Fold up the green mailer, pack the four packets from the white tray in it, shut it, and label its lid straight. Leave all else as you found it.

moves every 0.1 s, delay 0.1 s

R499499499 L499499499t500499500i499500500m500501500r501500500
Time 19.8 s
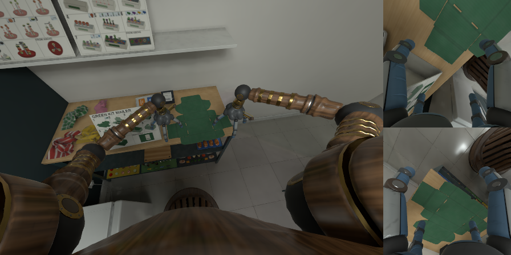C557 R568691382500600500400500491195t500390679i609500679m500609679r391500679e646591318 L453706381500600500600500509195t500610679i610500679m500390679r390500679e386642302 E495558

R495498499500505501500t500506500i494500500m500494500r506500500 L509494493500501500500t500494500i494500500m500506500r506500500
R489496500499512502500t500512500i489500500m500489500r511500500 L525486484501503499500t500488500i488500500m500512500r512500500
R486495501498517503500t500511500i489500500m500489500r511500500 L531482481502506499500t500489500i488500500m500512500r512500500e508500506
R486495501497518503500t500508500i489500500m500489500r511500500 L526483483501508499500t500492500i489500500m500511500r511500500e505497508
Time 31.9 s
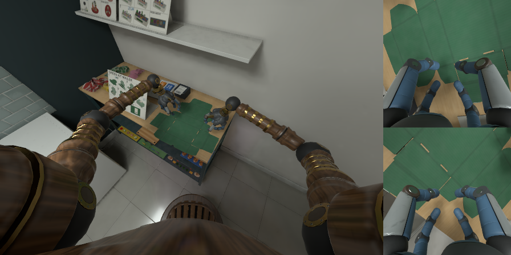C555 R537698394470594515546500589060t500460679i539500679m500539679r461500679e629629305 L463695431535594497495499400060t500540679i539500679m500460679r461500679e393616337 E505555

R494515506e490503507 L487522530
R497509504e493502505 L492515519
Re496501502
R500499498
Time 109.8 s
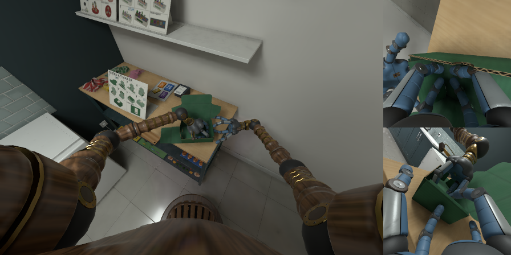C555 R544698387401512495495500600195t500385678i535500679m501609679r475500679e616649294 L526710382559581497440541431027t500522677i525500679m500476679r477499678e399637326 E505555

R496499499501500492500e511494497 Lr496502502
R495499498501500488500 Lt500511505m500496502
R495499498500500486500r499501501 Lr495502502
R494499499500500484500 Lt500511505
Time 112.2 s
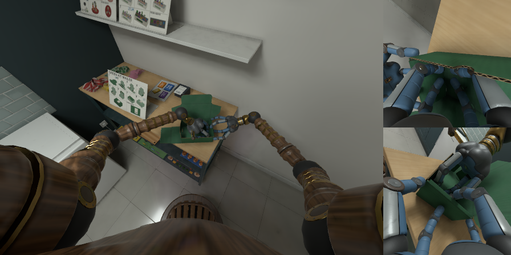C555 R542699387410544496496500600156t500420677i535500679m499595680r474501678e627643290 L526709382559581498440541431030t500524678i525500679m500474679r475500679e398637326 E505555

L499500498m501499501
Rt500495502 L499499499500500500500
Rt500493503 L499498501500499500500r499501501
Rt500492502 L500499504500497500500t500508504r503501499
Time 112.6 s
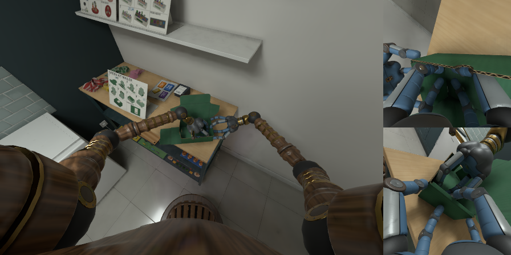C555 R541699387410544496496500600148t500426677i535500679m500594680r475500679e627643290 L525708382559581498440541431034t500528680i525500679m500474679r471499680e398637326 E505555

Rt500493501 L501501508500496500500t500505502m501498500r505500498
Rt500496500m501495500 L501503510501496500500t500502501
Rt500501499 L501504511501496500500t500499500
Rt500505499 L500503507501497500500t500498500
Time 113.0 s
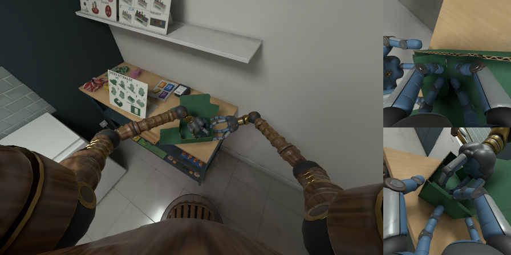C555 R542699387410544496496500600156t500414680i535500679m500590680r475500679e627643291 L526707385559581500444541428036t500533682i525500679m501477678r474500679e399637326 E505555

Rt500505499 Lt500498500
Lt500498500m499495503
Rt500505500 Lt500498500
Rt500506500 Lt500498499
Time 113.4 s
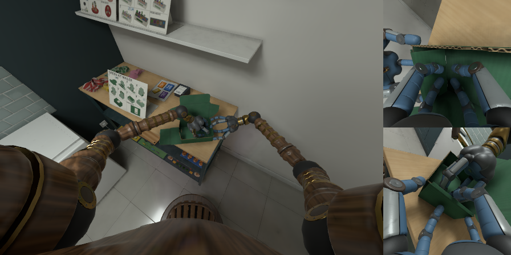C555 R541699387410544496496500600149t500419679i535500679m500588680r475500679e627643290 L526708387559581502446541427032t500528681i525500679m501476678r475500679e399637326 E505555

Rt500506500m501496501 L500502499
L501505499t500498499m500497501
Rt500502500 L501507499t500499499
Rt500500501 L501507499m500497501e505500502
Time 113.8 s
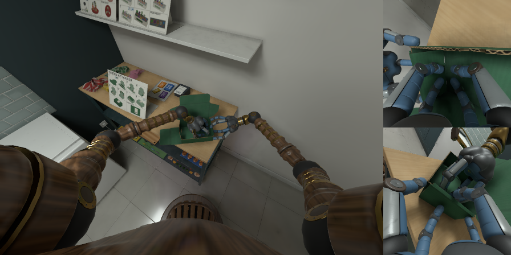C555 R542699387410544496496500600147t500422679i535500679m500588680r475500679e627643290 L526709387559581502446541427030t500524679i525500679m500475679r475500679e400638326 E505555

L500507499e504499503
hold
Rt500498499 Lt500505503r499502501
Lt500506503r498503501
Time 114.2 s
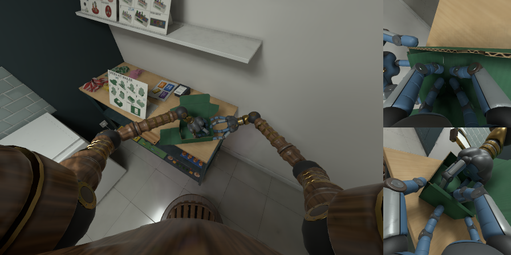C555 R542699387410544496496500600148t500421679i535500679m500588681r475500679e627643291 L526710387559581502446541427026t500521677i525500679m500475679r477498678e400637326 E505555

Rt500486499i507500499m500506500r493500499
Rt500495501m500505500 Lt500507504r497503502
Rt500497502i508500500m500505500r493500499 Lt500508504m501497501
Rt500498502i508500501m501505500r491500501 Lt500509504r497504502
Rt500496501m501505500r492500501 Lr496504502
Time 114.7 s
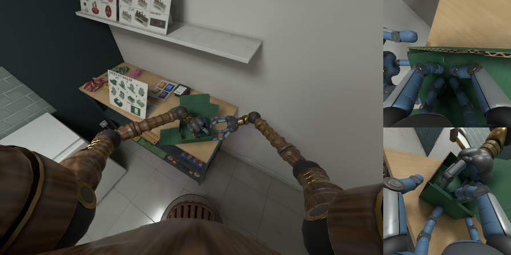C555 R542699387410544496496500600158t500413680i541500678m500591681r469500678e627643291 L526710388559581502446541427026t500521677i525500679m499475679r477498678e400637327 E505555

Rt500494500m502505500 L501505499t500510505m501497501
Rt500493500m502505500 Lt500511505
Rt500494500m502505500 Lr495504502
Rt500494500m502505500r499500500 Lt500512505r495504502
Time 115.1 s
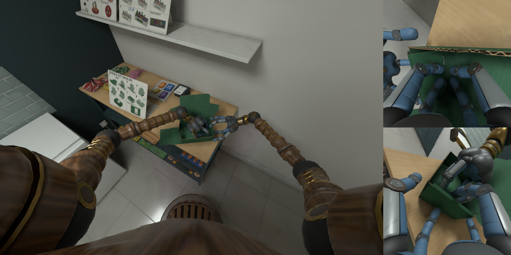C555 R541699387410544496496500600171t500406681i547500679m500597681r461500679e627643291 L526710388559581502446541427027t500522677i525500679m499476679r477499678e400637327 E505555

Rt500494500m500505500 Lm502496501
Rt500493500m499507499 Lt500513506r494504502
Rt500493499m498509497 Lm502496502
Rt500491498m499509497 Lt500514506
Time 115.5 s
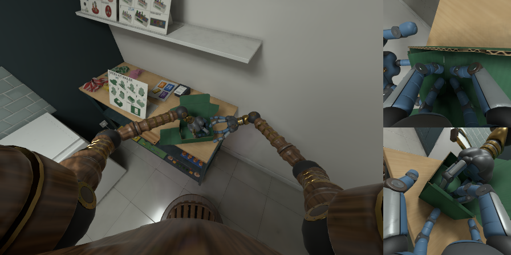C555 R541699387410544496496500600185t500398681i547500679m502603681r460500679e627643291 L526709388559581502446541427027t500522678i525500679m499476678r477500678e400637327 E505555

Rt500492498 Lr494503502
hold
Lt500515506m502496502
hold
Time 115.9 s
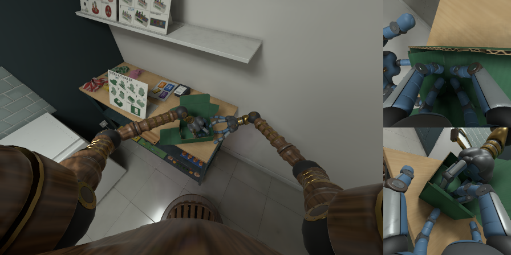C555 R541699387410544496496500600195t500387678i547500679m500613678r460500679e627643291 L526709388559581502446541427028t500523678i525500679m500476679r476501678e400637327 E505555

Lr494502503
Lt500516506
hold
Lm502495502r493502503
R499500500500499499500 Lr493501503
R497500503500498498500
R496499505500497498500
R495499505500496498500
R495499504500496497500 Lr493500503
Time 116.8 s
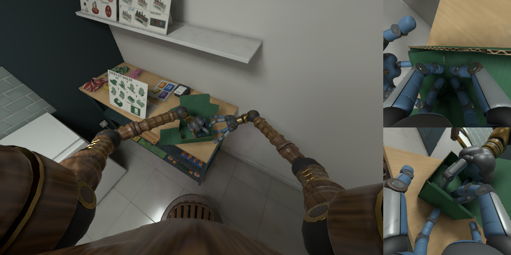C555 R541700388411545493493500600195t500387678i547500679m500613678r460500679e626641294 L526709388559581503446541427028t500523678i525500679m500476679r476501679e400637327 E505555

R495499503501498496500e500490513 Lr492500503
R495499501501499495500
R496499499501500495500 Lm502494502
R497499498501500495500 Lr492499503
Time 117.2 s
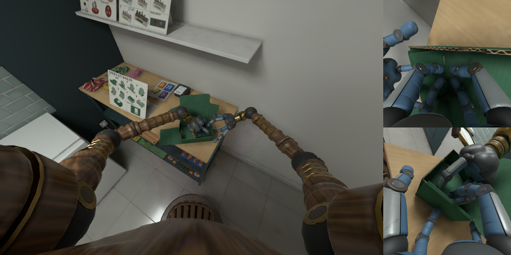C555 R539700390414550490489500599195t500387678i547500679m500613678r460500679e626638299 L526709388559581502446541427028t500523678i525500679m500476679r476501678e400637326 E505555

R496499499501500494500
R497500499500500495500 Lr492499504
hold
hold
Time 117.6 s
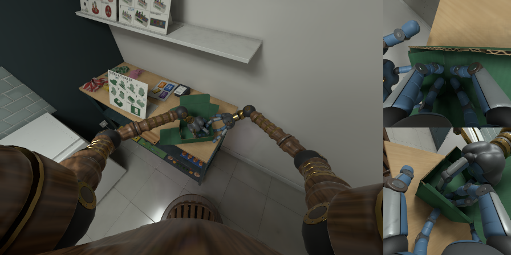C555 R537700390418557491489500599195t500387678i547500679m500613678r460500679e628636300 L526709388559581503446542427028t500523678i525500679m500475679r475500679e400637327 E505555

Rt500506500m500496501 Lt500516505
Rt500510502m500490503
Rt500512502 Lr492500503
R499499499t500514502m500491502
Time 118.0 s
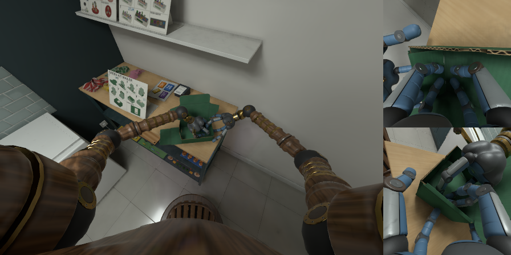C555 R537700390419557491489500599192t500395680i547500679m500606680r460500679e628635300 L526709388559581503446542427029t500524678i525500679m500475679r476500679e400637326 E505555

Rt500513501m500493501 Lt500515506
Rt500513500m500494501
Rt500512500m500493501 Lm501495502r491500503
Rt500513499m499493501
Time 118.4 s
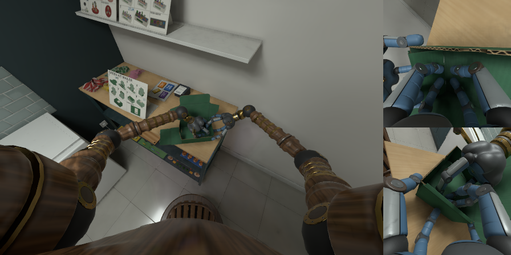C555 R537700389419557491489500599169t500410681i547500679m500599681r460500679e628635300 L526709388559581503446542427029t500524677i525500679m500475679r476500679e400637326 E505555

Rt500516499m499493501
Rt500517498 Lt500515507
Rt500518498 Lr492501504
Rt500520497
